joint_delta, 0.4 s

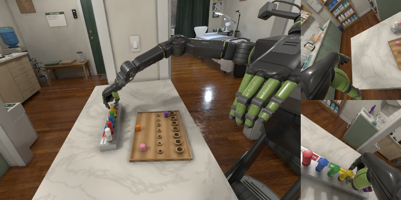R joints 101 46 -121 60 -101 45 -131, 665 -445 103, 4 -1 -100, 91 -42 4, 8, tips 15 31 124, 16 63 125, 6 44 65, -10 40 59, -21 40 53. L joints 114 41 -77 113 82 -98 71, 448 128 335, 0 0 -100, -100 0 0, 96, tips 15 12 123, 21 -106 124, 4 -106 125, -13 -107 122, -28 -104 102. Torso joints 451. Base. Camera 746 290 511, -33 -81 -48, -91 41 -6

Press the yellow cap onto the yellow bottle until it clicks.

R492499499499495492506492t501506498i501493498m500500499r500501499l500501499 B500500500
